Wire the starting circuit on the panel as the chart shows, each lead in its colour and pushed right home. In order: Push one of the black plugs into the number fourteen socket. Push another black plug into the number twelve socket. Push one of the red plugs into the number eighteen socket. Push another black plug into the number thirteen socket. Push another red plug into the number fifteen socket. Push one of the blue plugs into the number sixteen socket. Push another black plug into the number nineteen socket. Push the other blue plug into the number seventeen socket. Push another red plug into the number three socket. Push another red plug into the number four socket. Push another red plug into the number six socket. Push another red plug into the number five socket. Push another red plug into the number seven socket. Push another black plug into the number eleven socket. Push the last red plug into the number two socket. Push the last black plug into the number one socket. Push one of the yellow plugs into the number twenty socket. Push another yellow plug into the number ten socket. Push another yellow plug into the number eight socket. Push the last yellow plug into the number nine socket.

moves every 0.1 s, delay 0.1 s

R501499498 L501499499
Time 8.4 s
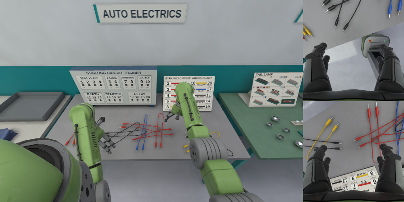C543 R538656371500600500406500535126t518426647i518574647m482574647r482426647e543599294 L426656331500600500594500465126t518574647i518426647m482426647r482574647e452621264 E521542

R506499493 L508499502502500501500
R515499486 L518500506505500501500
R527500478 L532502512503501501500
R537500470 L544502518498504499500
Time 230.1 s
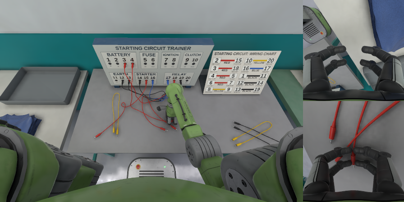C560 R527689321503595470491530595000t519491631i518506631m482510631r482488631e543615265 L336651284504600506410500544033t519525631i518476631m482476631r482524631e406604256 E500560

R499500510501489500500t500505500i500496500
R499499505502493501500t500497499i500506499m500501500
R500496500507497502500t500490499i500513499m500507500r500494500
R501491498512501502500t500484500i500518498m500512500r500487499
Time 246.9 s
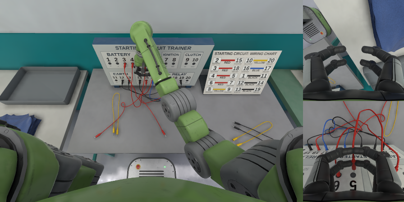C560 R487631369500600509400500498000t518494630i518505629m482510631r482490631e520592297 L337651284504600506410500544033t519525631i518476631m482476631r482524631e407603256 E500560

hold
hold
R502500499
hold
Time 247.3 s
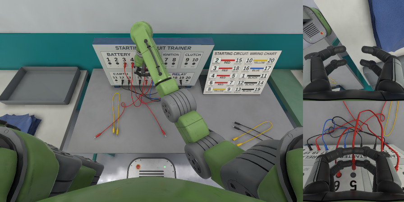C560 R487631369500600509400500498000t518494630i518505629m482510631r482490631e520592297 L337650284504600506410500544033t519525631i518476631m482476631r482524631e407603256 E500560

hold
hold
hold
hold
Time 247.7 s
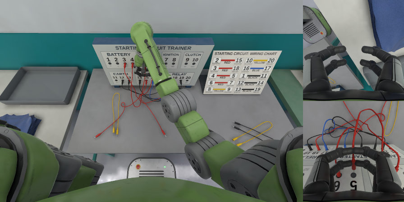C560 R487631369500600509400500498000t518494630i518505629m482510631r482490631e520592297 L337650284504600506410500544033t519525631i518476631m482476631r482524631e407603256 E500560

hold
hold
hold
hold
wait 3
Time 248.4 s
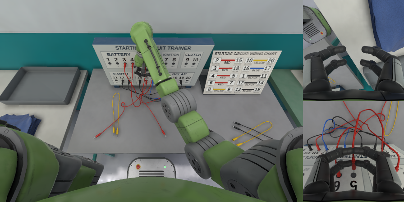C560 R487631369500600509400500498000t518494630i518505629m482510631r482490631e520592297 L337650284504600506410500544033t519525631i518476631m482476631r482524631e407603256 E500560

hold
hold
hold
hold
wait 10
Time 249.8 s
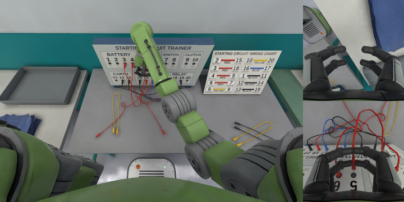C560 R487631369500600509400500498000t518494630i518505629m482510631r482490631e520592297 L337650284504600506410500544033t519525631i518476631m482476631r482524631e407603256 E500560

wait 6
Rt500516487
hold
hold
R502499502
R503498505
R503498506
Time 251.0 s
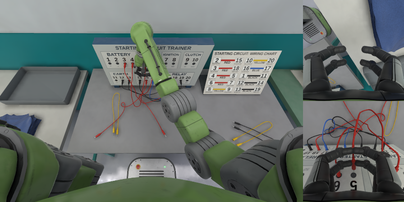C560 R487631369500600509400500498000t518493630i518505629m482510631r482490631e520592298 L337650284504600506410500544033t519525631i518476631m482476631r482524631e407603256 E500560

R502499506
R501499507
R501498508
R501498505
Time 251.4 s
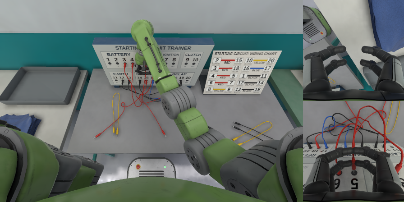C560 R488631373500600509400500498000t518493630i518505629m482510631r482490631e520591300 L337650284504600506410500544033t519525631i518476631m482476631r482524631e407603256 E500560

R501498502
hold
hold
hold
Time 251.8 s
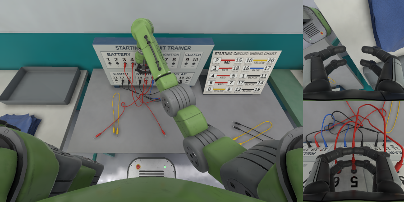C560 R487631374500600509400500498000t518493630i518505629m482510631r482489631e520590302 L337650284504600507410500544033t519525631i518476631m482476631r482524631e407603256 E500560

R501497503
R501496506
R501496509
R501497510
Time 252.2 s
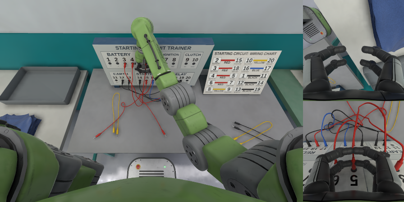C560 R487630376500600509400500498000t518493630i518505629m482510632r482489631e519589303 L337650284504600507410500544033t519525631i518476631m482476631r482524631e407603256 E500560

R501498509m500470476
R501498507
hold
hold
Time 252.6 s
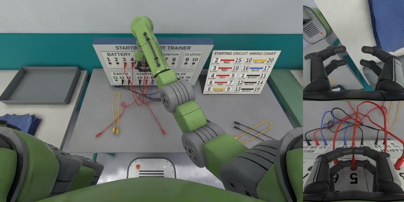C560 R487630378500600509400500498000t518493630i518505629m482509632r482489631e519588306 L337650285504600507410500544033t519525631i518476631m482476631r482524631e406603257 E500560

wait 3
R502499503t500514489i500479483m500474479r500527479
R502499500t500504495i500492493m500486490r500515490
R501499499t500494500i500506500m500501497r500500497
R501498497t500491501i500511501m500506499r500495499
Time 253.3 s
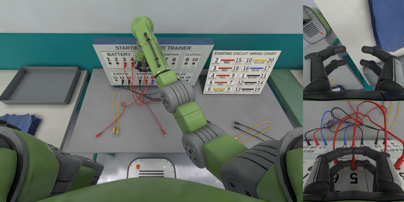C560 R487630377500600509400500498000t518493630i518505629m482510632r482489632e519589305 L337650284504600507410500544033t519525631i518476631m482476631r482524631e406603257 E500560

R501491490t500491501i500511501m500507499r500494499
R501484481500501500500t500495501i500509501m500507500r500494500
R501479468500503500500i500503500m500503500r500498500
R501478457500508500500
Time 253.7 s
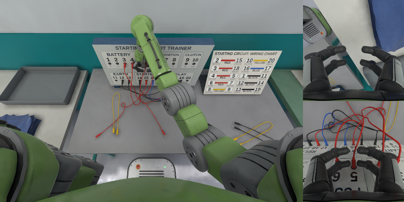C560 R487627373500600510400500499017t518483630i518516630m482516630r482484630e520588300 L337651284504600506410501544033t519525631i518476631m482476631r482524631e407602255 E500560

R502485448499520500500i500499500m500499500
R503494446499531500500
R507505450499537501500
R510513457500538502500t500497500i500503500m500503500r500497500
